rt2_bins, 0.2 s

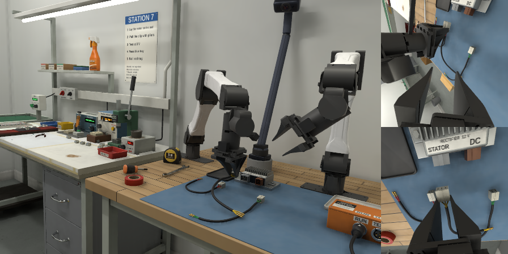R 284 51 858, 2 -3 -100, -4 100 -3, 22. L 313 211 978, 20 -73 -65, -3 66 -75, 46. Camera 1124 542 1146, -77 -62 -15, -63 77 4

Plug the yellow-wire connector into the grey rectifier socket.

0 128 128 128 128 128 128 215 128 128 128 128 128 128 97
